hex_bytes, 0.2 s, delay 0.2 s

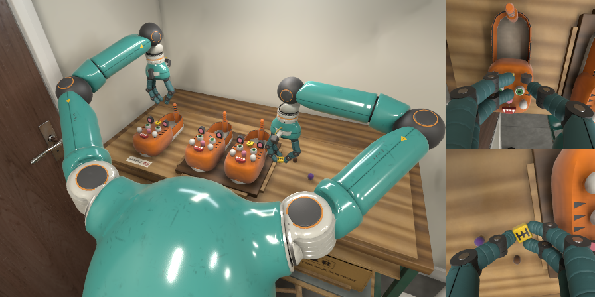R 171 574 668, 0 100 0, -84 0 54, 10, tips 0 -14 145, 12 16 147, -12 10 145. L -240 491 917, -1 100 0, 91 0 -41, 16, tips 0 17 146, 12 -16 147, -12 -16 146. Base. Camera 678, -2 62 78, 100 3 0

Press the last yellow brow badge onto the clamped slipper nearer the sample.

8077A690980680277FFF5800800800800800800800800800800800800800800800DFE800800800800800800800800800800800800
